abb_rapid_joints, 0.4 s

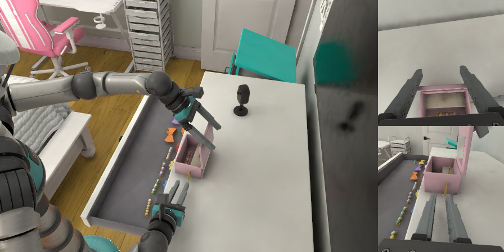R joints -21 45 24 118 -82 47 -48, 409 -256 126, 74 60 -30, 63 -78 0, 18. L joints 84 -8 -64 60 -119 66 12, 547 -227 238, 45 -54 -71, -77 -63 0, 74. Torso joints 331. Camera 156 -672 891, 39 57 -72, 82 -57 -1
T_ROB_R: MoveAbsJ [-20.6,45.1,23.5,117.9,-81.9,46.7,-48.2], vmax, fine, tool0;
T_ROB_R: g_MoveTo 18.0;
T_ROB_L: MoveAbsJ [83.9,-8.1,-63.9,59.5,-119.2,65.7,12.4], vmax, fine, tool0;
T_ROB_L: g_MoveTo 73.8;
Set_torso [331.0];

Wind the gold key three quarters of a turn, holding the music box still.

T_ROB_L: MoveAbsJ [81.5,0.3,-66.2,78.4,-123.2,74.4,28.2], vmax, fine, tool0;
